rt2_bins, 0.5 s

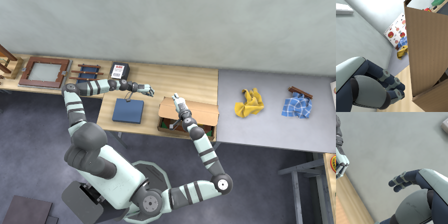R 521 18 366, 26 40 -88, 50 72 48, 70, tips 13 -2 105, 20 80 105, 6 81 105, -8 33 56. L 536 237 185, 24 -37 -90, -64 63 -43, 0, tips 13 -35 104, 20 -42 105, 5 -42 105, -8 -35 50. Base. Camera 151 -284 1397, 27 27 -92, 63 -77 -4

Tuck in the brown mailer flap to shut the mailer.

0 132 124 128 128 128 128 34 128 128 128 128 128 128 128 128 128 128 128 128 213 105 104 156 145 110 255 128 128 128 128 128 128 128 128 128 128 128 128 128 128 128
